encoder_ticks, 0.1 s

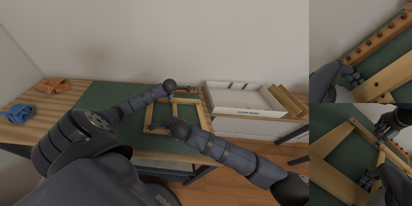R joints 65 -5 -94 100 32 -77 67, 376 206 24, 0 0 -100, 76 65 0, 32, tips 15 23 124, 23 71 125, 6 71 125, -10 40 58, -21 40 53. L joints 25 39 -22 104 14 -94 60, 556 359 26, 0 -1 -100, -77 -64 0, 33, tips 15 -23 124, 24 -71 125, 7 -71 125, -10 -43 56, -22 -42 50. Torso joints 650. Base. Camera 107 56 561, 49 48 -73, 70 -71 0
2791,1993,984,3180,2413,1171,2812,32,15,23,124,23,71,125,6,71,125,-10,40,58,-21,40,53,2337,2496,1801,3236,2208,982,2734,33,15,-23,124,24,-71,125,7,-71,125,-10,-43,56,-22,-42,50,650,0,0,2048

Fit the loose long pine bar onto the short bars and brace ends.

2791,1993,984,3181,2413,1170,2812,18,16,39,120,23,62,123,6,63,123,-10,41,57,-21,40,52,2331,2494,1799,3253,2203,969,2742,18,17,-44,119,23,-61,123,6,-62,122,-10,-43,56,-21,-41,51,650,0,0,2048
